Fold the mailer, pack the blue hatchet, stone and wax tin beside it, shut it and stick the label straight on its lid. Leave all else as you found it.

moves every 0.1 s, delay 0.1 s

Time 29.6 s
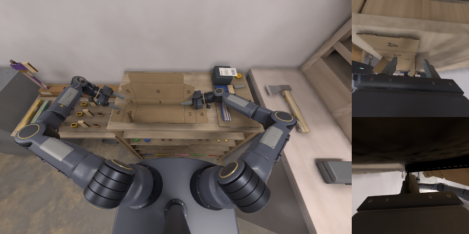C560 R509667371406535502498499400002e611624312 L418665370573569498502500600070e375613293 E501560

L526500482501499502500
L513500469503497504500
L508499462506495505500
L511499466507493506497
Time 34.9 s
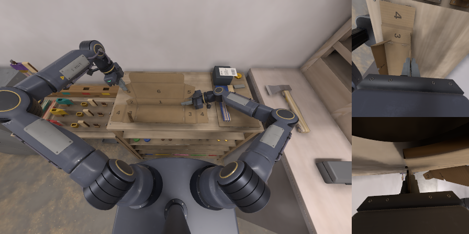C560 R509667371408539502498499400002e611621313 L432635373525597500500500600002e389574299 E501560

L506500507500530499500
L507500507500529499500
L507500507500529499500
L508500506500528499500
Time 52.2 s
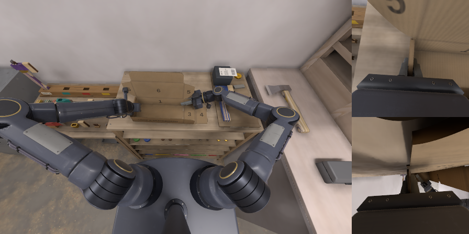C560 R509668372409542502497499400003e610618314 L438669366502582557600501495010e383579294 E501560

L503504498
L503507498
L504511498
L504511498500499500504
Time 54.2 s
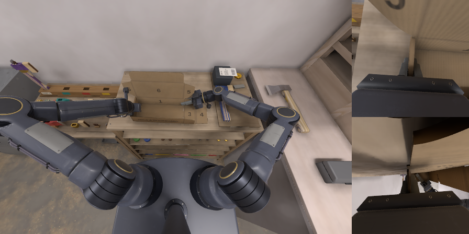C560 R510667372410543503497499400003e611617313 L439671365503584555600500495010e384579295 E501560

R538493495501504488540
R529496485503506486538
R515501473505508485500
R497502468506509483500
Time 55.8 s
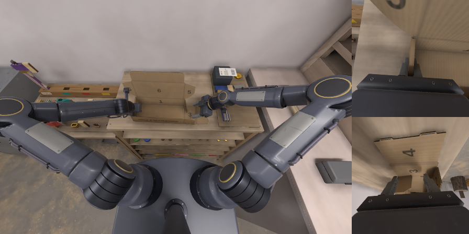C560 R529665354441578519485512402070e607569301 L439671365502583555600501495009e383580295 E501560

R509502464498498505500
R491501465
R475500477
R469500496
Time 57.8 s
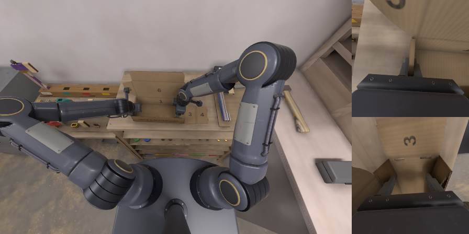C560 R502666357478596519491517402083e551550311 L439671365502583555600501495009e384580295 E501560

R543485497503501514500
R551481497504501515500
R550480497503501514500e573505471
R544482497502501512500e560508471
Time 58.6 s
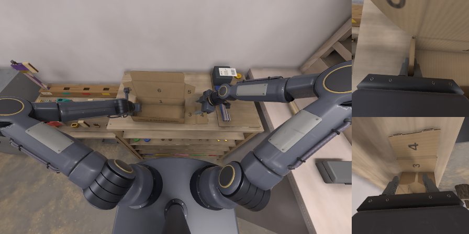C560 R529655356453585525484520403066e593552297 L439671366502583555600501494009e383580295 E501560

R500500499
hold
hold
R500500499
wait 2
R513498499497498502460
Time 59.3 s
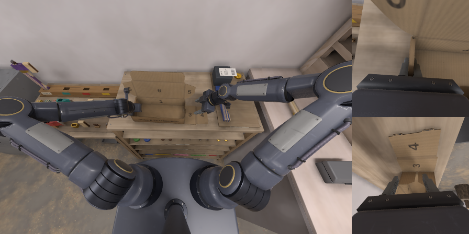C560 R529655355453585525484519403066e593552297 L439671365502583555600501494009e383580295 E501560

R527496499493496504460 L499505499503499498500
R544495499490494506460 L499505499503499497500
R552496499488493507500 L499505499503499496500
R554505498490494506460 L499505499503499495500
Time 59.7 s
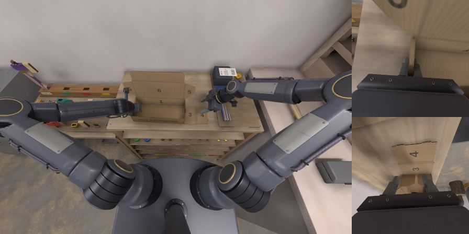C560 R536654355449584518487513402064e601556294 L439671365503583555600500494009e383580294 E501560

R545516498494496503465 L499505500502499495500
R523526498 L499505500503499496500
R501530499e508521512 L499505499503499497500
R486529500500500500500 L499505499503499497500
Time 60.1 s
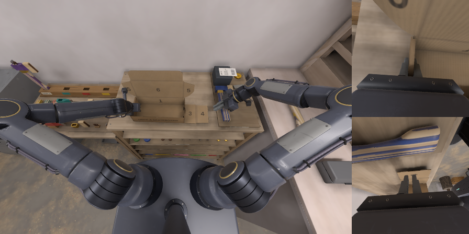C560 R557660355442582503494500400004e609565293 L439671366507583555600495495009e382580293 E501560

R481524500
R482514500 L500505499503499499500
R486505500 L500505499503499500500
R487495500502498500500 L500505499503499501500
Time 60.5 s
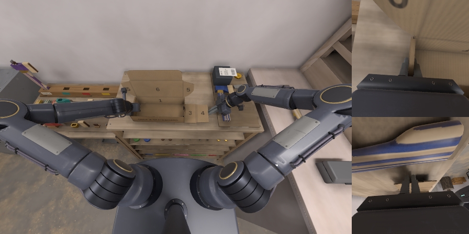C560 R551669355442582503494500400005e610571299 L439671365508583555600494495009e382579292 E501560

R483487499505494500500 L501505500503499502500
R479480499512489499500 L502505500503500501500
R479476500518486497500 L502505500503500501500
R481475500523484496500
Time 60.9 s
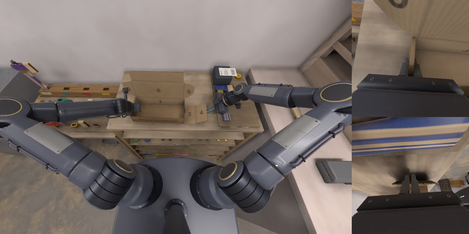C560 R547667356443582505499505400005e608568299 L438671365503583555600499496009e383579294 E501560

R483476500526483494500 L501505500503499501500
R483478500527483492500 L501505500
R482481500526483489505 Le494515502
R481484501524482487500
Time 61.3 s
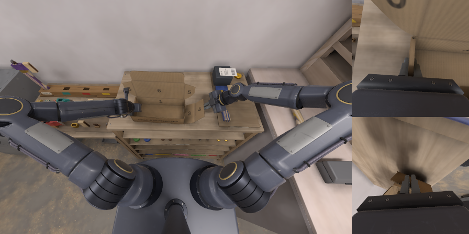C560 R539656356447582522525540412005e606560293 L439671365503583555600501494009e384579295 E501560

R482486500523482485500 L500505500503498500500
R483489500521482482500
R484492500518483479529e452469501
R485493501516483478500e449472501
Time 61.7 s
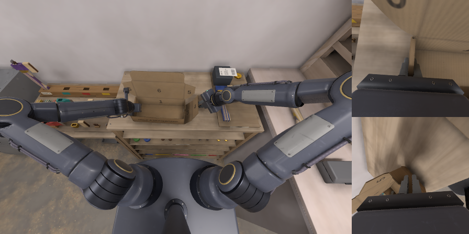C560 R531651357457582537556556439010e594549291 L439671365503583555600501494009e383580295 E501560

R487494502515482479500e450476498 L501505500
R491496503513481478500e455482498
R495498504512480477516e464489500
R495500505510482478500e467493503
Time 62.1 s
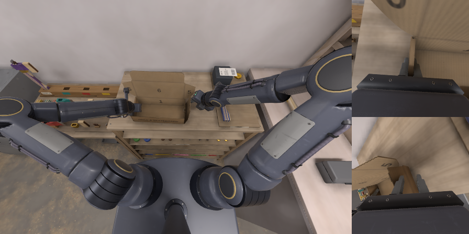C560 R526648358472584546584545469034e574539291 L439671365502583555600501494009e383580295 E501560

R492501505509484478513e467495505
R486501504508491477500
R482501503507497477500
R480505501505500483500
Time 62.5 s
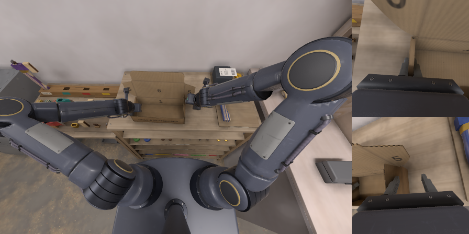C560 R524649359485584552597522493060e561537293 L439671365502583555600501495009e383580295 E501560

R481511500502500490500
R485517500
R488520500499500499500
R493523499497500500500
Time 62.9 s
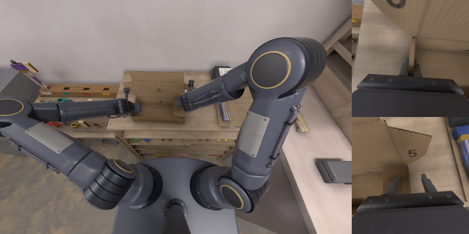C560 R515653360503582557600500494059e548540298 L439671365502583555600501495009e383580295 E501560

R497524499496500500496
R500525499494500501500
R500525499493500501500
R500523499494500501500
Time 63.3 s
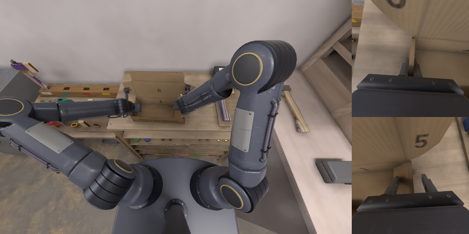C560 R513662360503585553600500494060e543545305 L439671365502583555600501495009e384580295 E501560

R501518499495501500500
R501511498
R501504499499500500500
hold
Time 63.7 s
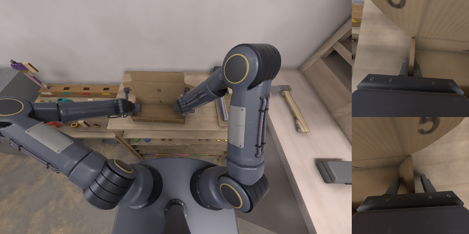C560 R513669360503588547600500493056e542549310 L439671365502583555600501495009e384580295 E501560

hold
R502500500500500500460
R502500500500500500460
R503499501501500500460
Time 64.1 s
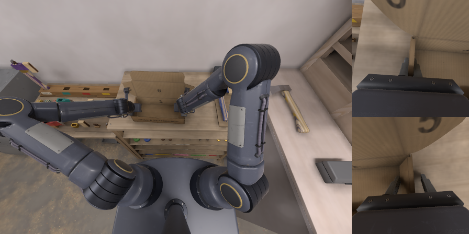C560 R513670360502588547600500494054e542549310 L439671365502583555600501495009e384580295 E501560

R503499501501500500461
R504499501501501499500
R505499501502501499500
R504501501504501498500
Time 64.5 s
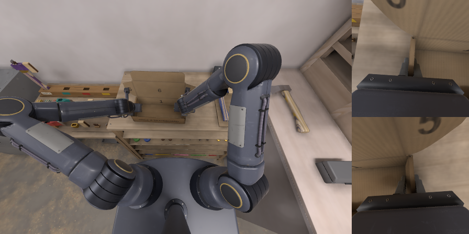C560 R513669361502588548600501494020e542549310 L439671365502583555600501495009e384580295 E501560

R502502501506500498500
R500504500507500499500
R499504500507500499500e491506504
R499504499504501500496e492504503
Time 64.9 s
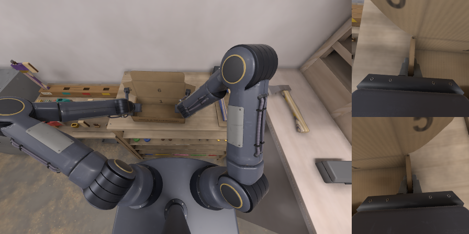C560 R514669361503583555600500494010e541550310 L439671366502583555600501495009e383580296 E501560

R498502499501501500504
R498505498
R498509498
R498511498500500501510
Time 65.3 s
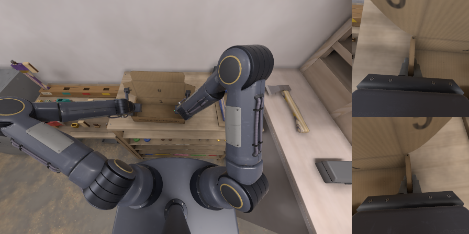C560 R514670362504582557600500494009e539550311 L439671366502583555600501495009e383581296 E501560

hold
R499509499
R499511500502501499500
R500512500
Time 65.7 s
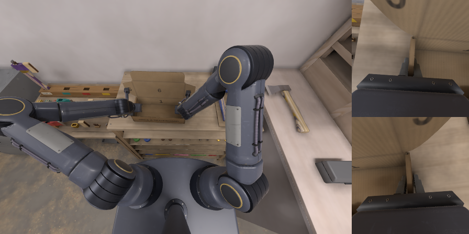C560 R514671361502583555600501495019e540551312 L439671366502583555600501495009e383581296 E501560

R500511500503501499491
hold
hold
R500510500504501498500
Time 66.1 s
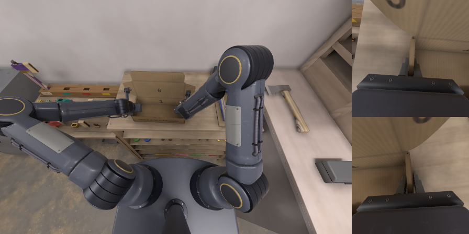C560 R514672361502584554600502494016e540551312 L439671366502583555600501495009e383581296 E501560

hold
hold
R499508501504500499532 L499504500503500500535
R499506501 L500503500
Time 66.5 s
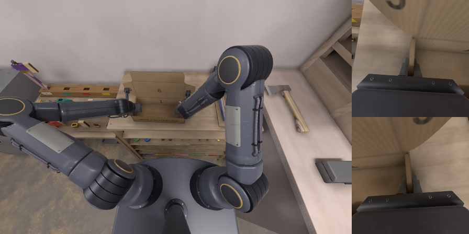C560 R514671361502584554600501494011e539551312 L439671366502583555600501495009e383581296 E501560

R499502501 L501501501
R499496499 L501497500503501500500
R499488494 L501492496
R499479488503501500500 L501483490502500499500
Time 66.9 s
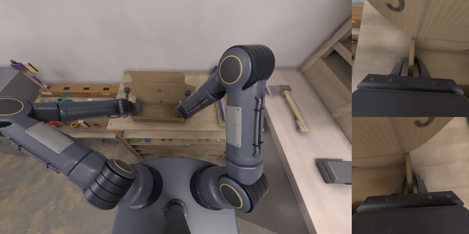C560 R514671361503584554600501494029e540550310 L439670365502583556600501494038e384580295 E501560

R501466481501501503500 L500470481500500497500e503469474
R505459478498500505512 L497462476496499496500e509455464
R516463488494500504500 L493464477491496494500e513456463
R526471503490500503500e546488480 L491470482487493492500e511468468
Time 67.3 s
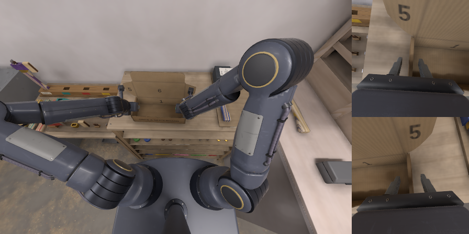C560 R515656353500584554600504494055e546541300 L438658358505584553600497495044e386568285 E501560

R535481517488499502500e553500495 L488479489484489490503e503486480
R540487525488499501500e550509504 L486486493481486490500e496501492
R544492529487499499506 L485490494478484489500
R548497531487498499500 L484491493476483489500
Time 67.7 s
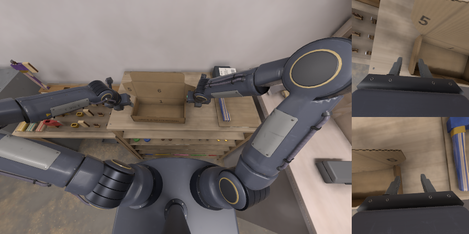C560 R529649361498592539600505493061e566539295 L432650353510594533598484515045e387560276 E501560

R551501533487498499500 L484489492476482488500
R553504533487498499500 L484489492476482488500
R554506535487498499500 L479488491477479490500
R552507535487499499500 L473488490481476494500
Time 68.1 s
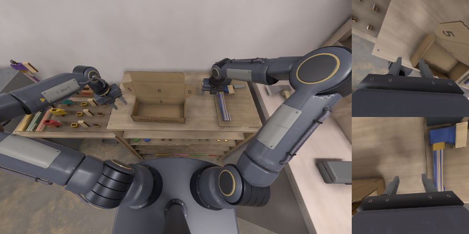C560 R548649373498597522600503494061e579548302 L426646351521598507588478542047e384565278 E501560

R552508534488499499500 L465487488486472498500
R548508531489499499500 L459487487490470502500
R540510524492499499500 L460488487492471504500
R522511514496500499500 L470491490494478503500
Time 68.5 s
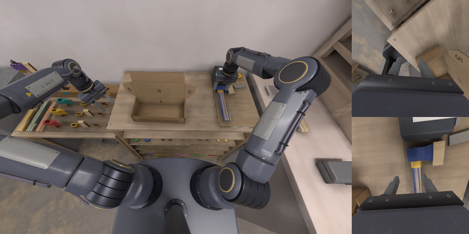C560 R571653389499600503600501496061e584563314 L410640346525597495560489579047e385563275 E501560

R510510506499500499500 L481494493497486502500
R503505502500500499500
L498499498
R500500500 L501500499
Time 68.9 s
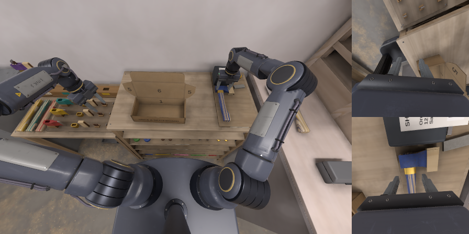C560 R575656392500600500600500496061e585569319 L403638344524597495546493589047e386560271 E501560

hold
hold
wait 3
R501499499
R501498499
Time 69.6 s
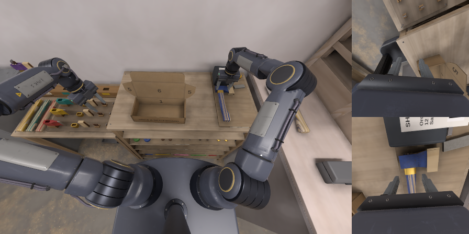C560 R575656392500600500600500496061e584569319 L403638344524597495546493588047e386560271 E501560

hold
hold
hold
R500510499500499500500
R500521500500498500500
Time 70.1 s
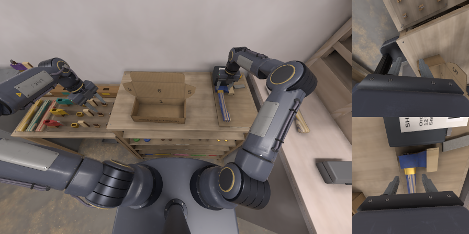C560 R575656392500600500600500496061e584569319 L403638344524597495546493588047e386560271 E501560

R500528499e505517508
R501526500e504516507
R501521499
R500513499
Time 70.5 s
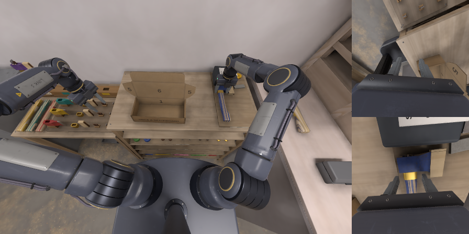C560 R575666392500600500600500498061e586574321 L403638344524597495546493588047e386560271 E501560

R500506498
hold
hold
R500499499500500500460
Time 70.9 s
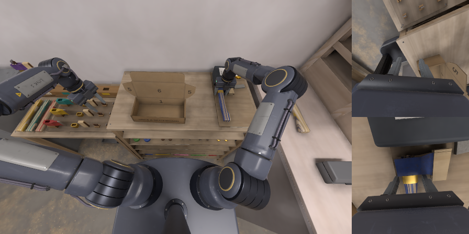C560 R575669392500600500600500498061e586576322 L403638344524597495546493588047e386560271 E501560

R500500499500500500460
R500500499500500500460
R501499499500500500460
R501499499500500500460
hold
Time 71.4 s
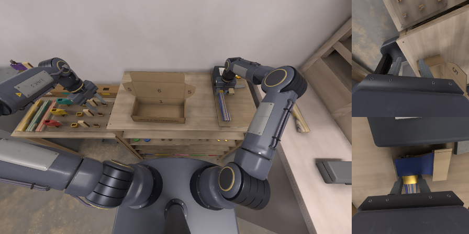C560 R575670392500600500600500498039e585576322 L403638344524597495546493588047e386560271 E501560

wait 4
R500496499
R500493499
R500485500
R500477500
R500471499
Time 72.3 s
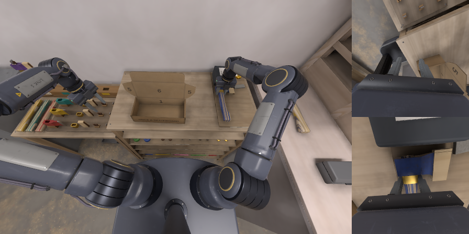C560 R575668392500600500600500497039e585575321 L403638344524597495546493588047e386560271 E501560

R500468499
R501472499
R500480499
R500490499
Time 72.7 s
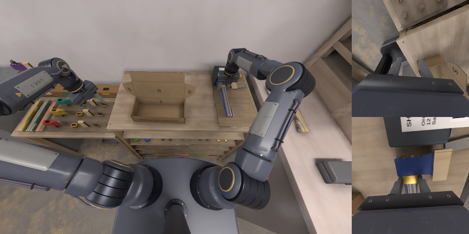C560 R575656392500600500600500498039e585570319 L403638344524597495546493588047e386560271 E501560

hold
hold
R496497488500496500500
R490495475500492500500
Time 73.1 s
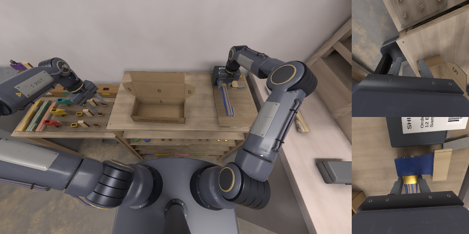C560 R575654392500600500600500498039e584569318 L403638344524597495546493588047e386560271 E501560

R482493458500487499500
R477492447500484499500
R474492440500482500500e506470467
R474491440499481500500
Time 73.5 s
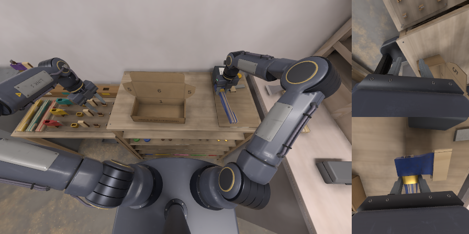C560 R568653377500600500599500515039e586558309 L403638344524597495546493588047e386560271 E501560

R473492440499480500500
R471492443499480500500
R465493450499478500500
R456494458499474500500
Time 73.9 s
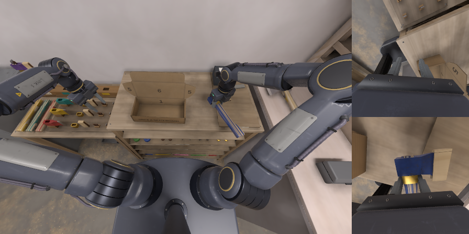C560 R557651353500600500591500541039e587548295 L403638344524597495546493588047e386560271 E501560

R447496471500470500500
R440497479500468500500
R438498485500469500500
R437498488500472500500e476511530
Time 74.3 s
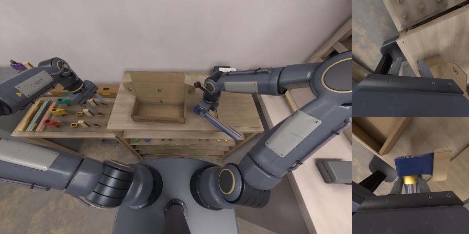C560 R536650339500600500566500575039e582545296 L403638344524597495546493588047e386560271 E501560

R435498495500476500500
R435498501500481500500
R435498505501484501500
R437498506501485501500
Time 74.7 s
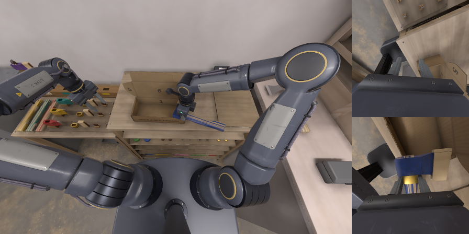C560 R509650337501600499536501593039e569550309 L403638344524597495546493588047e386560271 E501560

R435497507501484501500
R437498507500485500500
R443498509501488500500
R451499513501491501500e460523514
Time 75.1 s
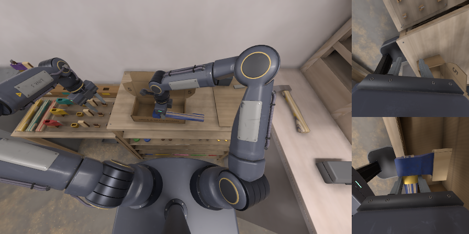C560 R485650340500600499517501599039e550558319 L404638344524597495546493588047e387560271 E501560

R458500517501495501500
R468501519
R477500516
R485499511
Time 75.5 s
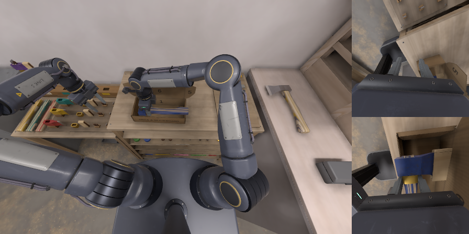C560 R464651346501600499506501600039e534567323 L404638344524597495546493588047e387560271 E501560

R493499505
R498498502
hold
R501497500
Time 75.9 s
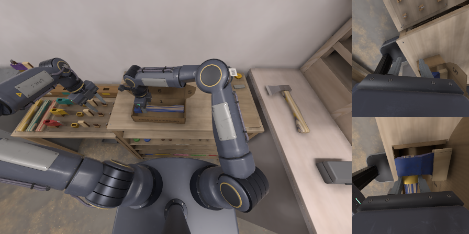C560 R459652350500600499506500600039e530570323 L404638344524597495546493588047e387560271 E501560

hold
hold
R502501498501499500500
R502507498501498500500
R502514498
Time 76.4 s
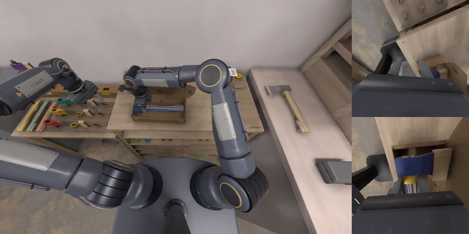C560 R459653350500600500505500600039e530570324 L404638344524597495546493588047e387560271 E501560

R501519498500499500500
R501523499
R501523500
R501520500
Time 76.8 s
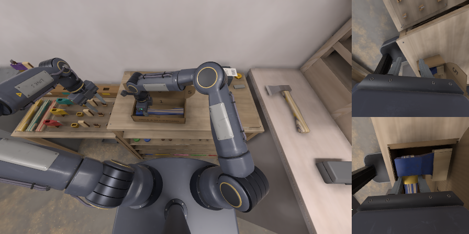C560 R459660350500600500504500600039e529574325 L404638344524597495546493588047e387560271 E501560

R501516501
R501514501
R501511500
R501507500
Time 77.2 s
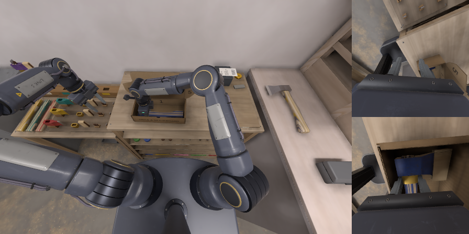C560 R459670350500600500504500600039e527578327 L404638344524597495546493588047e387560271 E501560

R501505499500500500510
R501502499500500500507
hold
hold
